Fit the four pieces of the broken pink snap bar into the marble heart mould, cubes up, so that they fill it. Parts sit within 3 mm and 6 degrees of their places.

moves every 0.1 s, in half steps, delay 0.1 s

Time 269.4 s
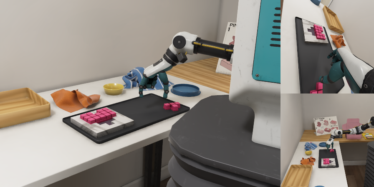C520 R514601534501600505400501495050t515502624i515591625m506544574r490540566l478539559e601553486

R596518550491444499500
R572524536492456501500
R540530518496474500500
R517522504497488499500
R504508500
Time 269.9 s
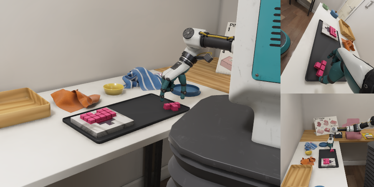C520 R532607543499600500408499460050t515502624i515591625m506544574r490540566l478539559e599545491

hold
hold
hold
R501504497
R501512497501502497500
R500518496
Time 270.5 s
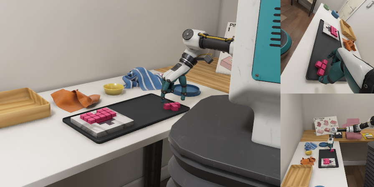C520 R532608543500600499409499459050t515502624i515591625m506544574r490540566l478539559e597547491

R500516496502500499500t500505500i500495500
R501510497
hold
R499500498t500504500i500495500
Rt500504500
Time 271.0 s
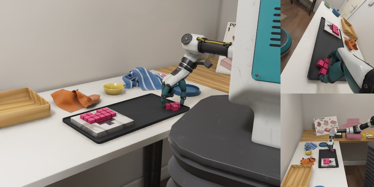C520 R532612543500600500408500460043t515507624i515586625m506544574r490540566l478539559e596549490

R501498497t500504500i500495500
Rt500502500i500498500
Rt500509500i501491500m500500498r500500498l501500499
Rt500515499i501484499m500500497r500500497l501500497
Rt501517498i502482498m500500497
R501490497t501518498i501482498m500500497r500500497
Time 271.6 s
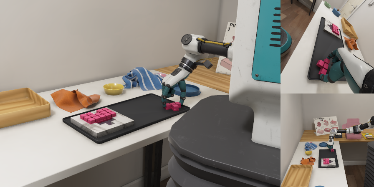C520 R532612543500600500408500460038t515510624i515583626m506544572r490540564l479539558e596550490

R501476497t501518498m500500497r500500497l501501497
R498464494m500500497
R492458491m500500497r500500497
R473458477500496500500i502482498m500500497r500501497l500500498
R447458458500490500500
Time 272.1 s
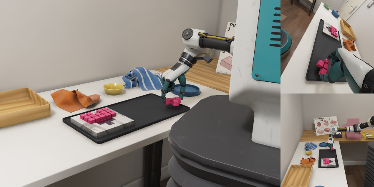C520 R531606542500600500409501460038t515510624i515582625m506544567r490540560l479540554e598546491

R421462438500486500500m500500497r500501498l500500498
R405468426500484500500
R396476421500484500500m500501498r499501498l500501499
R395480419500482500500
R395486419500482500500
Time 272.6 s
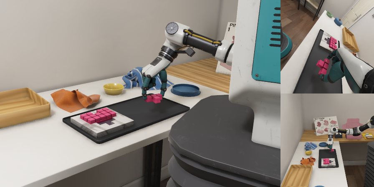C520 R509599526500600501414501448038t515510624i515582626m506544564r490542557l479540552e589555488

R396488421500482500500m500501499r500501499l500501499
R395492419500484500500
R399496422500484500500
R407504425500484500500
R417510433500484500500
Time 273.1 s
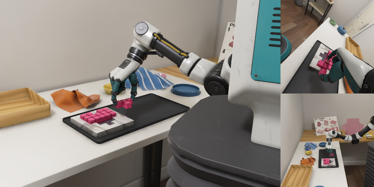C520 R483598506501600500423501436039t515510624i515582626m506545563r490543556l478542551e561568476

R438518448500488500500
R466524471
R487524486
hold
hold
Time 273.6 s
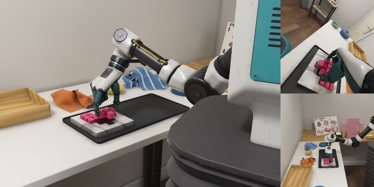C520 R472603498501600500428500431039t515510624i515582626m506545563r490543556l478542551e545570466

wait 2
R499498498
R499502498
R499506498
R501506497
R501506497
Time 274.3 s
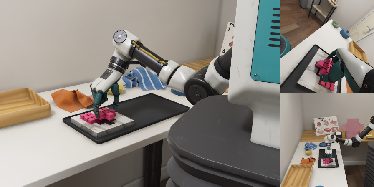C520 R472604498500600500428500431039t515510624i515582626m506545563r490543556l478542551e545570466

R501506497500500500500
R501508497
R501508497
R501506497t502518499
R501506497
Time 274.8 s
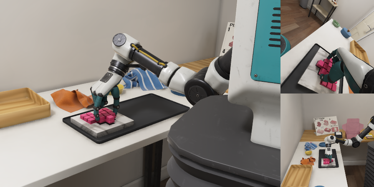C520 R472607498501600500428500431039t515510624i515582626m506545563r490543556l478542551e545571465

R501506497
R501506497
R501504497
hold
hold
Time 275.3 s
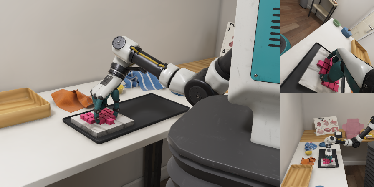C520 R472609498501600500428500431039t516510625i515582626m506545563r490543556l478542551e545571465

hold
Rt500509499i500491499
R501494497t501500500i500499500
Rt500498500i500502500
Rt500496500i500504500
Rt499494500i500508500m500499503r500499502l500499501
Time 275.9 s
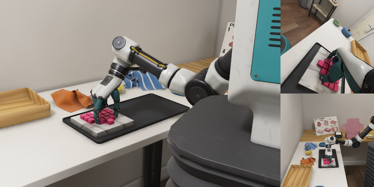C520 R472609498501600500428500431042t516508625i515584625m506545563r490543556l478542551e546571465

Rt499494500m500499506r500497503l501498505
Rt499497500i500504500r500498506l500499504
R499490498m500500506r500499504l501498504
R501478497m500500505r500500503l500499504
R501466497m500499505r500500502l501499504
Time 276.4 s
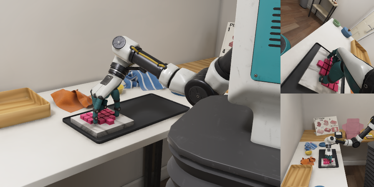C520 R472609498501600500428500431050t515502625i515591626m506544570r490540561l478539556e545571465

R506458498500502500500r500500502l500501503
R517444499500508500500t500493500i500507500r500500502l501500502
R538428501500514500500m500500501r500500502l500500501
R554418503500522500500i500506500r500500502
R567416504500526500500r500500502
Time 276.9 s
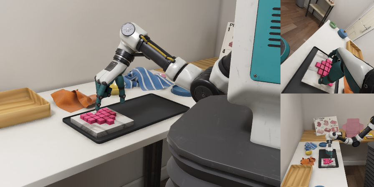C520 R477595498500600500423500436059t515496625i515598626m506543574r490540564l479539559e550571468

R567432504497526499500
R555462502497522499500
R535486500497514499500
R516494497500508500500
R503496497500502500500
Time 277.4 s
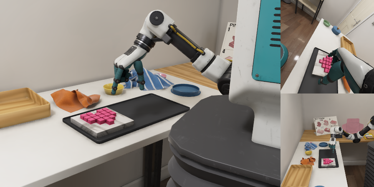C520 R490584499500600499413500451061t515495625i515599626m506543574r490540566l478539560e571568477

hold
hold
hold
hold
hold
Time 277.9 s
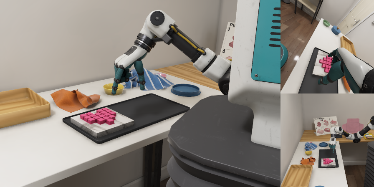C520 R490584499501600499413500451061t515495625i515599626m506543574r490540566l478539560e572568478

hold
hold
hold
hold
hold
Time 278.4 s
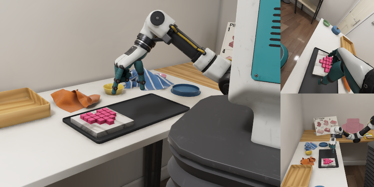C520 R490584499501600499413500451061t515495625i515599626m506543574r490540566l478539560e572568478

done
